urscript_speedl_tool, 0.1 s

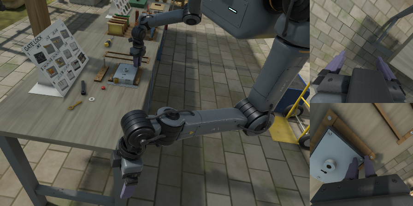R -45 712 1221, 0 100 0, 67 0 74, 21. L -40 582 341, -17 98 -5, -31 0 95, 94. Base. Camera 761, 6 64 76, 100 -10 0

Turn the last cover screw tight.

speedl(in_tool([0.000, 0.000, 0.000, 0.00, 0.00, 0.00]), a=5) # right
rq_move(255) # right
speedl(in_tool([0.000, 0.000, 0.000, 0.00, 0.00, 0.00]), a=5) # left
rq_move(0) # left
set_base([0.000, 0.000, 0.00])
